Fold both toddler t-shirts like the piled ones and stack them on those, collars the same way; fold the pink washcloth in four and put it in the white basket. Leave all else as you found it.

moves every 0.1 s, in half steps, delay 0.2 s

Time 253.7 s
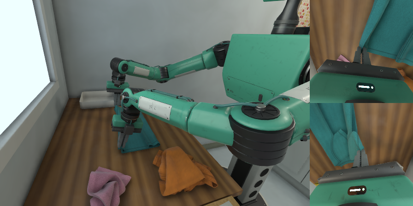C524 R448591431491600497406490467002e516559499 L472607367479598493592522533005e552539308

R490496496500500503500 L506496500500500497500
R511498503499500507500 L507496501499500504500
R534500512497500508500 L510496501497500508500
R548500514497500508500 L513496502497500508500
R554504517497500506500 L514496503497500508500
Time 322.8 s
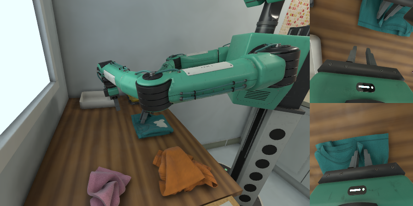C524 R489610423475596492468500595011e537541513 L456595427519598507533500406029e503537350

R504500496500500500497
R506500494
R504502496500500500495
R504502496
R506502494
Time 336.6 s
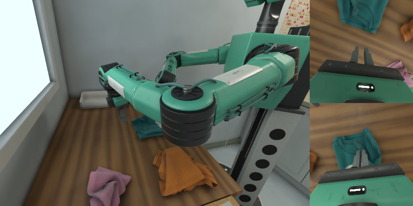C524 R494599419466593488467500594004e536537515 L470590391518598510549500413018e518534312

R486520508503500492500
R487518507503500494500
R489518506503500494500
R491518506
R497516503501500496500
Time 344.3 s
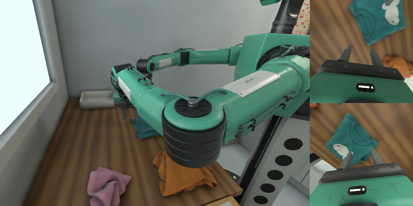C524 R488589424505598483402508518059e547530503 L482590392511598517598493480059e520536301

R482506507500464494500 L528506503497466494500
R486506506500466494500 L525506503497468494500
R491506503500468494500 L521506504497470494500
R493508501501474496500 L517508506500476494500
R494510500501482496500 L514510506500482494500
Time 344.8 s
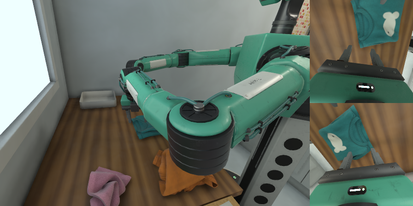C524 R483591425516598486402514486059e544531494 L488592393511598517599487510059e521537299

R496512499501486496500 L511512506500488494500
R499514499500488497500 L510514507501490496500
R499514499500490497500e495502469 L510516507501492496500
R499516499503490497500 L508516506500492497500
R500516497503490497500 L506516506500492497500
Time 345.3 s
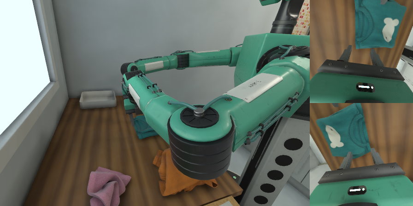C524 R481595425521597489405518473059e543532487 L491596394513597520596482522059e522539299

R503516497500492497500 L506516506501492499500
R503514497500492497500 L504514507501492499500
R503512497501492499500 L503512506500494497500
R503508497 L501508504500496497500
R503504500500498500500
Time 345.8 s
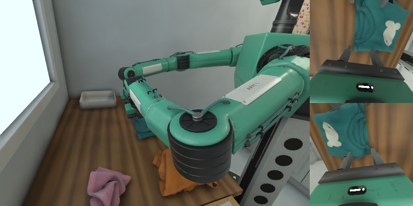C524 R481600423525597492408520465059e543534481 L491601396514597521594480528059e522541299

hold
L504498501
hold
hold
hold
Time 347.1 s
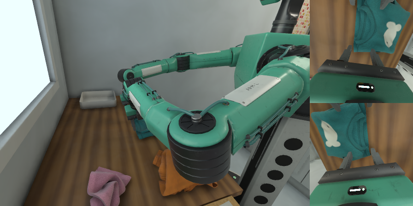C524 R481602424525597493409521465059e543534481 L491603396515597521593479529059e522542299

R501530501 L503530506501498501500
R503528503 L504528504
R501522501 L503522503
L503514503
hold
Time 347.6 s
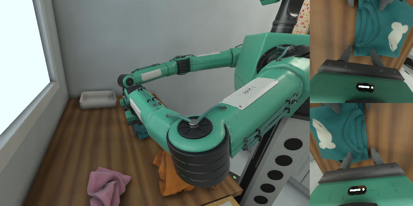C524 R480609424525597493409521465059e544538478 L492610396514597522593480530059e523545300

R504498501
hold
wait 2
R504500501 L503500500
R504504501 L503504500
R506506500 L503506503
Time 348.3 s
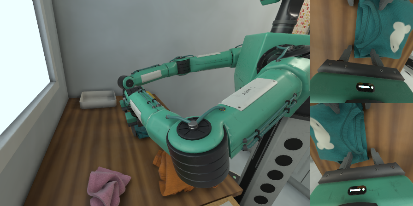C524 R480609424525597493409521465059e544539478 L492610397514597522593480530059e523546301

R504504499 L503504503
R506506500 L503504503
L503506503
R506504500
R504504499500500497493 L503504503499500499493
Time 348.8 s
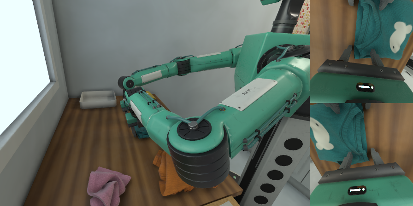C524 R480610424524597493409520465059e544539478 L492611397514597522593480530059e523546301

hold
R506504500
hold
hold
hold
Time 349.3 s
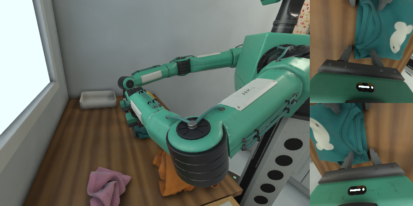C524 R480610424524597493409520465052e544539478 L492611397513597521593480530059e523546301

R506504500
L503504503
R506504500499498499494 L503504503501500499493
hold
hold
hold
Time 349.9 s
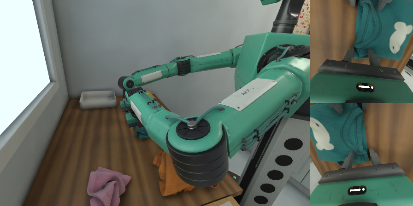C524 R481610423524597493409520464046e544539478 L492612397514597521593480530045e523546301

R504504501500500500493 L503504503500502500493
hold
hold
R504502501500500497500
R504504501500500497492 L503502503503500500494
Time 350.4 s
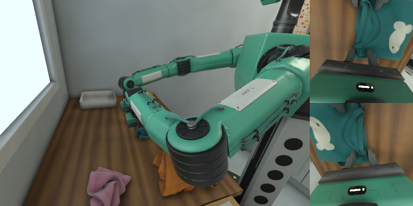C524 R481610423524597492409520464039e544540478 L492612397514597521593480530038e523546301

L503504503
hold
hold
R504504501500500500494 L501504501500500500493
hold
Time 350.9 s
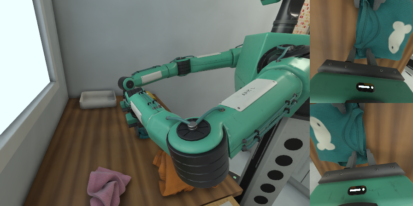C524 R481611423525597493409521464025e544540478 L492612397514597522593480530026e523546301

hold
hold
R503502500500500500493 L501504501500500500493
R503504500
L503504500
hold
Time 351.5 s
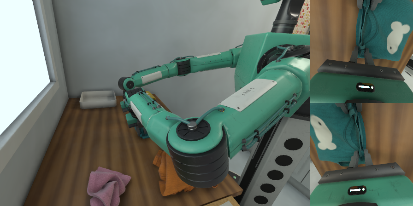C524 R481611423525597493409520464019e544540478 L492612397514597522593479530020e523547301

R503504500500500500493 L501504501500500500492
hold
R501502501500500500495 L501506499499500501493
hold
R503504500
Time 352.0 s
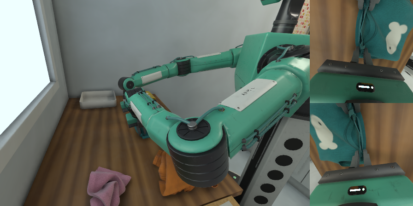C524 R481611423525597493409521464009e544540477 L492612397515596522593479529008e523547301

L501506499
hold
hold
L501506499
hold
hold
L501504499
hold
L501506499
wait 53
R504494501 L503496500
R506484503 L504484499500500500500
R508474503 L508474500
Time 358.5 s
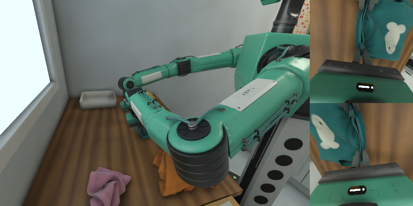C524 R481610423525597493409521464008e544540478 L492611397514597522593479529008e523546301

R513464504501500501500 L513466502501500501500
R516460507503500500495 L516460504503500500500
R518456507 L518458504
R521454510 L520454506503500500500
R524450510503500500500 L524452507
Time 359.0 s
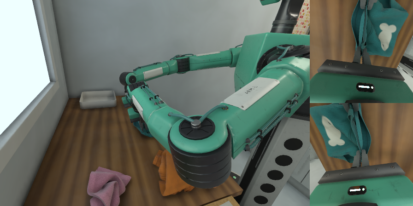C524 R484602424525597494409521465005e544536484 L495603398515596524593479529007e523544299

R528448512506500500500 L527448510503500500500
R532444513506500500500e498468530 L531446514504502499500
R539444517504500499500 L539444517507502499500
R544442522506500497500 L544442519507502499500
R545442520507500499500 L542440520507500499500
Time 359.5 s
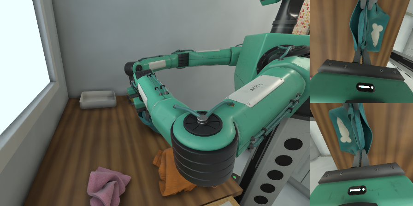C524 R491588427525597498409523466005e544529494 L502590400515595527593477528007e523540297

R542442520507500499500 L542442520507500499500e494482503
R537440520507500499500 L538442519507502499500e493478501
R531440520509500497500 L530442519507502499500e491482506
R527442519509500497500e501450510 L525442520509502497500e493494507
R523446517509498497500e500438506 L522444520509502497500e491490508
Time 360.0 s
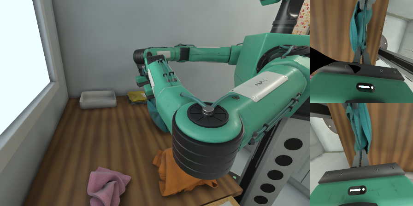C524 R502572433526596505409526467005e546521503 L512573406516593534593475525007e522536297

R518448519509500497500e503444506 L520448517507502499500
R515450518507500499500e503448503 L517452517507500499500
R513456516507500499500e503448497 L514456517507500499500
R510462513e503456497 L511462514507502499500
R506478509503500497500e503484500 L507478507
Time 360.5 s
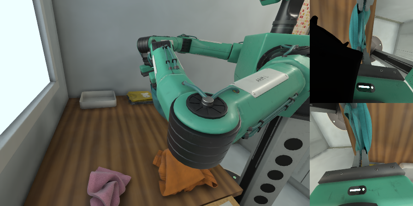C524 R506559437527595512410530469005e547505505 L516560410518590540593472523007e520533299

R503490506501500499500e499496496
hold
L501498501
hold
hold
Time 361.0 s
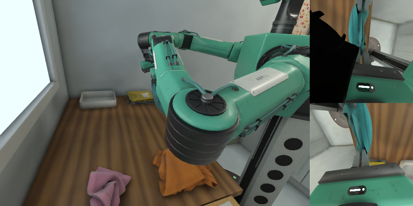C524 R506558438528595513410531469005e547502505 L516559411518589541593471522007e520532299

hold
hold
hold
hold
hold
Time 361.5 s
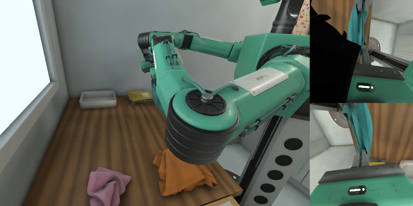C524 R506558438528595513410531469005e547503505 L516559411518589541593471522007e520532299

hold
hold
R516510502497500500500 L516510504497500500500
R527522504 L527520507496500499500
R534530506496500499500 L534528509496500499500
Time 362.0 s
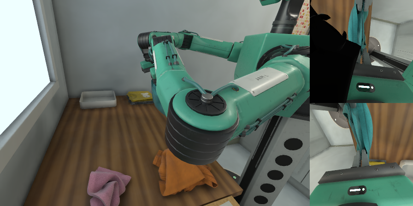C524 R507558438528595512410531469005e547503506 L517559411518590540593471522007e520532300

R534532506496500499500 L534532506496500499500
R531534503494500497500 L530534504496500499500
R527536502494500497500 L528536503494500497500
R523538500494500497500 L523538500493500499500
R516538499494500497500 L516538499493500499500
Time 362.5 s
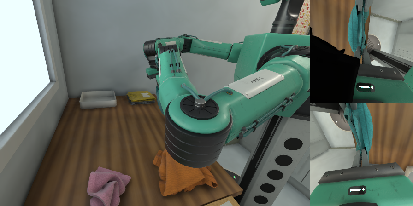C524 R514567438529595508410531468005e549509512 L525568412520591537593470523007e520536301

R506538494493500499500 L504538496493500499500
R493538490493500501500e496520496 L493538493494500500500
R479538487494500503500e493520484 L479536487494498500500e504508501
R466536483494500503500 L468536481493498501500e506504492
R458536480496500501500 L458534477494500503500
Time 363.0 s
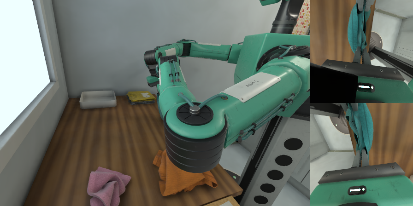C524 R513578436530595503410529466005e549516512 L524579410521593531592471525007e520539301

R451534478494500503500 L452534477494500503500
R451536478494500503500 L449536477494498503500
R452536480494500503500 L452536480494498503500
R459536484494500503500 L458536483
R463536486496500504500 L462536484497500503500
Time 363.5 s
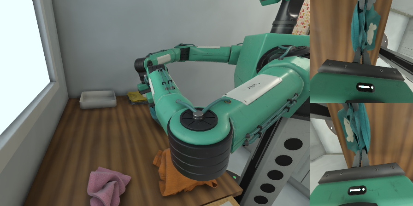C524 R501588431529596498410527465005e545523501 L511589404519595527593474528007e522540299

R466534486 L466534486496500504500
R468534487497500503500 L468532487
R469534488 L469534488497498503500
R470532490497502503500e497514463 L470532490
R473530490496502504500 L473530490497500503500
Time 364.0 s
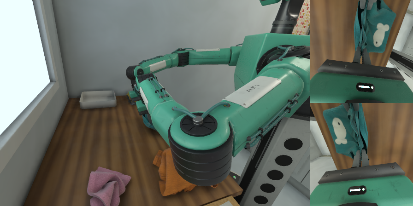C524 R490599427527596495410524464005e544530492 L501600400517596524593477529007e523543299

R475526491 L473528490497500503500
R477526491 L477526491
R480524491499500501500 L479522493499500501500
R483520494497500503500 L482520493497500503500
R487516496 L486516494
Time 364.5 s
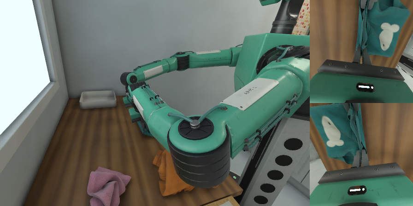C524 R484606424526596493409522465005e543534483 L495606397516596522593478529007e523545300

R493510499 L493510499
R500502500500500503500
hold
hold
hold
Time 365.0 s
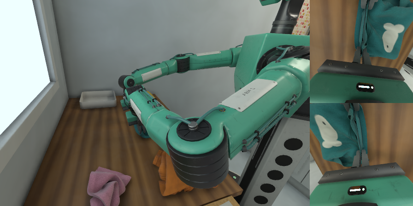C524 R481608424524597492409520465005e543535480 L492609397515597521593479529007e523546301

R500498500500500500510 L500498500499498501496
R499496499499500501508 L500496500499498501506
R499494499 L497496500499500501500
R497494500500500503509 L497494500499500504508
R497494500499500504500 L497494500
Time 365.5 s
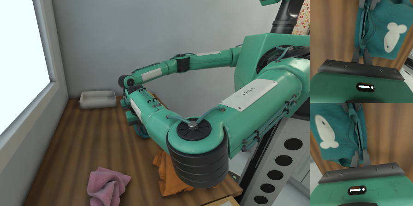C524 R481608423524597492409519465014e543535480 L491609396514597521593481530021e523546301

R496494499499500504509 L496494499499498504510
R494492500 L493494499
R494492497499500504504 L493492499499500504504
R494492497499502507500 L493492499497500506500
R493492499497502508500 L492492497496498510500
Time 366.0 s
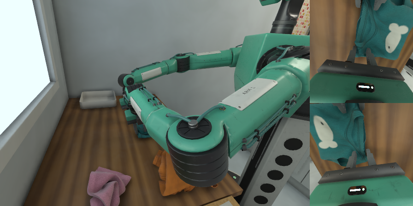C524 R479607422520597491408516464035e543534479 L489608396510598520594484531035e523545301

R490490499494502511500 L492490497496498513500
R487492496496502513500 L487490496496498513500e497488497
R482494493497502511500 L480494494496498510500
R476496490497502508500 L473498490497498508500
R469498488497502506500 L469500488499500507500
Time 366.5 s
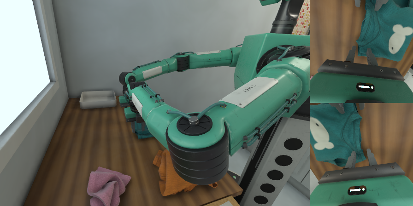C524 R475605421512599488406507466035e543533482 L486606395501599516594494533035e522543300

R468498487497500506500 L466496488497500506500
R472498488497500506500 L469496488497498506500
R479496493499500507500 L477496491497498506500
R489492497499502507500 L490490496499500507500
R497482503497502508500 L499482499499500507500
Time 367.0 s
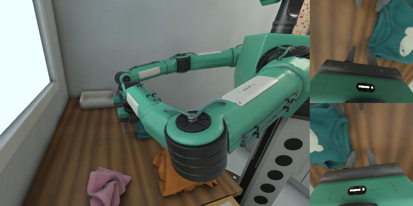C524 R467605418507599485406501466035e543534473 L478606391496599514594499534035e522542301

R504470507497502508500e497484531 L506470500499498507500
R508458509499500507500e498474535 L510460501496498507500
R511452509497500506500e497472534 L513452499496498507500
R513450510497500506500 L516450499497500506500
R514450509497502506500 L516450502499500504500
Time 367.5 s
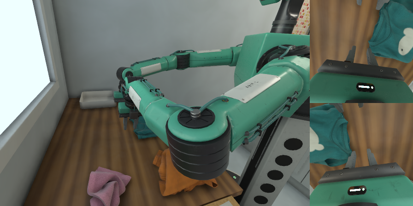C524 R467598419500599484406495467035e542529482 L478598391489599512594506535035e522539299

R514456509 L517458503499500504500
R510472507499500501500 L511474503
L506490500
L503498500
hold
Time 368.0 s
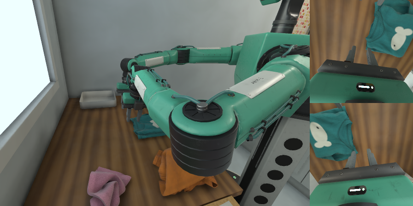C524 R469589421497598482406492468035e543524489 L481590391486598511593509535035e522536298

R506500503 L506498503
R516504504 L513504507501500499500
R527508507501500499503 L523510511500500497503
R534514509501500496500 L531514514501500496500
R538518510501500496500 L534516517
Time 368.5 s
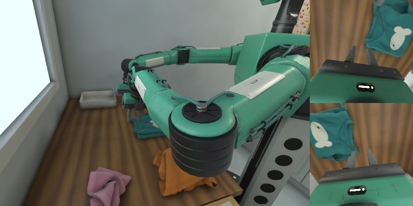C524 R472591422498598483406493468038e543525492 L484592393488599512594507535038e522537298

R540520512501500496500 L535520516501502496500
R538522510501498496500e506506520 L535524516503502494500
R535524510503498494500 L531526514503500494500e499512507
R531526509503500494503 L527526513503500494503
R524526507503500494500 L518524510501502496500
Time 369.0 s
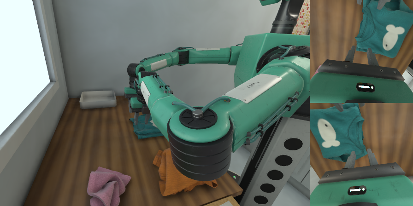C524 R481597424502599484406497467038e545527498 L491598396492599514594503534038e522540299

R517530506501500496500 L513528504501502496500
R511528503 L507528501
R508528503 L504526501
R506524503 L504524501
R504524501 L504522501
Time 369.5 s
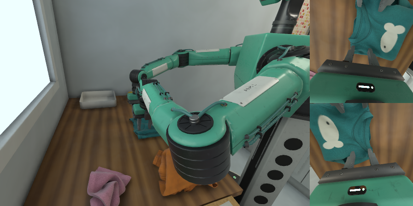C524 R484605425505599486406500467041e545531498 L494606397495599515594500533041e523543300

R504522501 L503520503500500500497
R504518501500500500497 L501516501
R503510503500500500496
hold
R503498500500500500503
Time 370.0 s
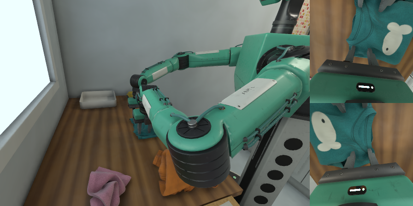C524 R485610425505599486406500467037e546534498 L494610397495599515594500533038e523545300

hold
L501500501500500500503
hold
hold
L504498501500500500497
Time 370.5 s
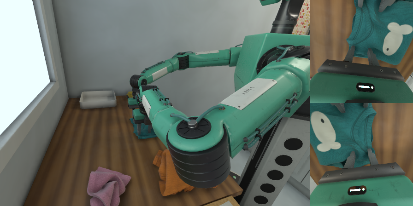C524 R485610425505599486406500467040e546534498 L494610397495599515594499533041e523545300

hold
hold
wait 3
R501500501500500500493 L501498501499500501496
hold
hold
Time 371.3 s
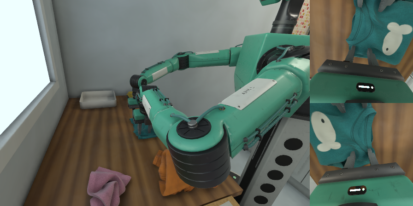C524 R485610425505599486406500467039e546534497 L494610397495599515594500533034e523545300

hold
R501498501499500501495 L503498500500500500493
hold
hold
R503498500500500500494 L501500501500500500495
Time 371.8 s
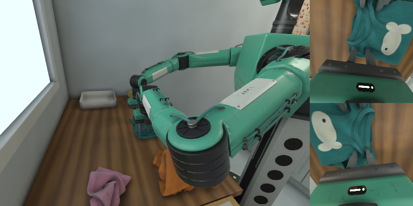C524 R484610425505599485406500467028e546534498 L494610397495599515594500533027e523545300

hold
hold
R501500501500500500494 L501498501500500500494
hold
hold
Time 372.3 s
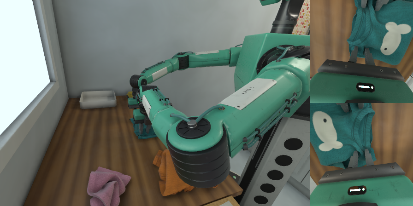C524 R484610425505599485406500467017e546534497 L494610397495599515594500533016e523545300

R501498501499500501494 L503498500499500501494
hold
hold
R501498501501498501496 L501498501500500500497
L501498501501500501497
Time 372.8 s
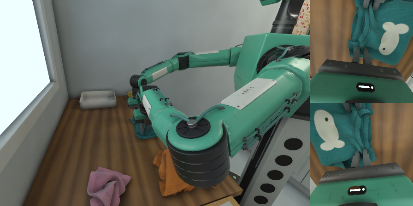C524 R484610425505599485406500467011e546535498 L494610397495599514594500533011e523545301

R503500500500500500500
hold
hold
L503498500500500500495
hold
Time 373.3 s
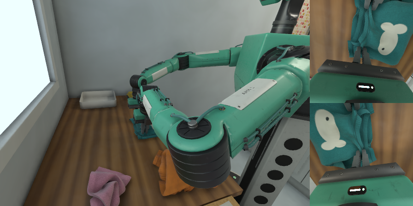C524 R484610425505599485406500467007e546535498 L494610397494599515594500533007e523545300

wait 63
R500498500499500501500 L499500499499498501500
R496500499499500504500 L494500497497498503500
R490500499499502507500 L489502497496500507500
R487500496497502508500 L486500497496500510500
R483498494496502510500 L483500494496498510500
